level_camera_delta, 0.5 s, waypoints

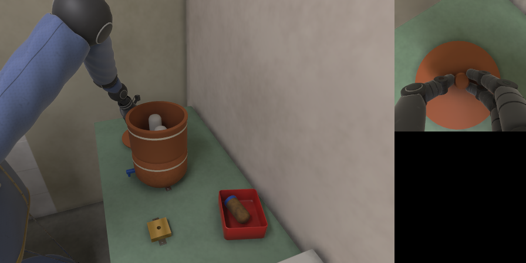R -251 708 1070, 23 91 36, 90 -6 -42, 21, tips 0 -22 176, 15 21 177, -15 22 177. Base. Camera 761, 1 56 83, 100 -1 0

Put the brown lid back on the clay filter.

R500469500500500500483t500528487i500477491m500477491 B500500500
